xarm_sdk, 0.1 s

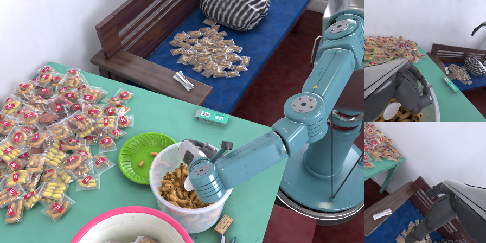R 567 25 281, 0 0 -100, 100 0 0, 96, tips 15 -12 123, 21 106 124, 4 106 125. L 367 583 165, -19 -78 -59, -98 17 9, 0, tips 17 -36 107, 19 -55 108, 7 -45 64. Camera 160 1269 1085, 25 -61 -75, -93 -38 1
right.set_servo_cartesian([566.9, 25.1, 280.7, 180.0, 0.0, 90.0])
right.set_gripper_position(850)
right.move_thumb(15.0, -12.0, 123.1)
right.move_index(21.2, 105.6, 124.3)
right.move_middle(4.0, 106.3, 125.3)
left.set_servo_cartesian([366.7, 582.6, 164.6, 170.9, -53.2, -92.4])
left.set_gripper_position(0)
left.move_thumb(16.6, -36.0, 107.1)
left.move_index(18.7, -55.0, 108.1)
left.move_middle(6.7, -45.3, 63.5)

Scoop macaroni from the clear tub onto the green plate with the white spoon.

right.set_servo_cartesian([566.8, 24.8, 280.7, 180.0, 0.0, 90.0])
left.set_servo_cartesian([367.9, 592.3, 144.9, 171.5, -50.1, -92.9])
left.move_thumb(20.6, -56.1, 94.0)
left.move_index(22.6, -38.0, 96.1)
left.move_middle(6.7, -45.4, 63.6)
